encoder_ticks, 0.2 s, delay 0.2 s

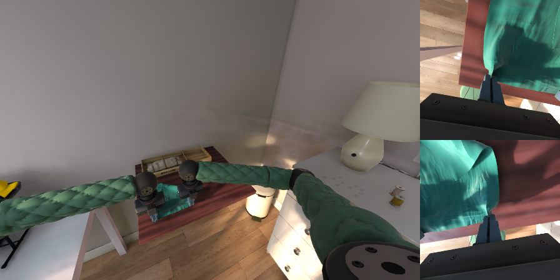R joints 52 48 -64 124 65 -99 67, 616 -177 41, 3 0 -100, 1 -100 0, 2. L joints 80 31 -97 118 75 -84 89, 614 -5 41, 2 0 -100, 2 -100 0, 2. Torso joints 662. Base. Camera 147 -43 649, 79 -39 -48, -45 -89 0
2636,2594,1317,3459,2784,922,2811,2,2956,2400,946,3386,2896,1098,3062,2,662,0,0,2048

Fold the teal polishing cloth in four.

2720,2589,1370,3497,2832,857,2842,6,3043,2412,997,3422,2936,1050,3062,4,662,0,0,2048
